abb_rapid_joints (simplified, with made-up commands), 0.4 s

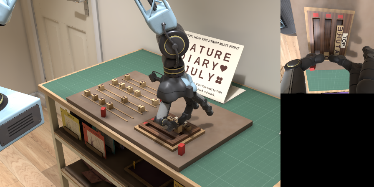R joints 42 31 -4 123 9 23 -36, 450 -388 66, 6 -3 -100, 95 -29 6, 11, tips 0 -20 158, 30 113 166, 0 14 160, -30 113 166. Torso joints 540. Camera -443 -854 695, 74 49 -46, 53 -84 -5
MoveAbsJ [42.0,30.8,-4.1,123.1,8.7,22.9,-36.3], v10, fine, tool0;
g_MoveTo 10.7;
Set_thumb [0.0,-19.7,157.6];
Set_index [30.3,112.6,166.1];
Set_middle [0.0,14.3,159.9];
Set_ring [-30.3,112.7,165.9];
Set_torso [540.0];

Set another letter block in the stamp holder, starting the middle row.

MoveAbsJ [42.2,31.5,-4.1,122.9,8.7,22.5,-36.4], v20, fine, tool0;
g_MoveTo 6.7;
Set_thumb [0.0,-18.2,157.0];
Set_index [30.3,112.7,166.1];
Set_middle [0.0,11.9,158.8];
Set_ring [-30.3,113.3,165.4];
